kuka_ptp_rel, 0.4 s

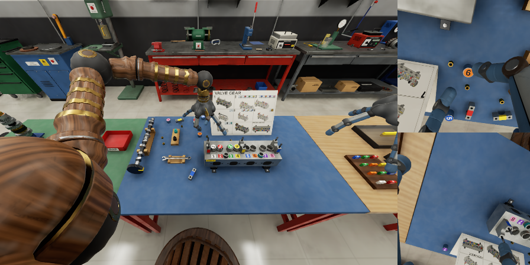R joints 69 102 -80 98 103 -98 -59, 652 -456 303, 0 0 -100, 0 100 0, 195, tips 0 -110 179, 146 0 157, 0 109 179, -146 0 157. L joints 45 104 -103 104 102 -74 41, 679 209 137, -1 -1 -100, -97 24 1, 43, tips 0 31 179, 145 0 158, 0 -31 179, -145 0 158. Torso joints 267. Base. Head 20 46. Camera 112 27 692, 65 24 -72, 35 -94 0

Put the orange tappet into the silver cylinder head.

R: PTP_REL {A1 0.08, A2 0.01, A3 0.05, A4 0.09, A5 0.03, A6 0.00, A7 0.02}
L: PTP_REL {A1 0.26, A2 -3.78, A3 -3.19, A4 -4.25, A5 -3.53, A6 1.89, A7 -3.62}
L: GRIP(43.5)
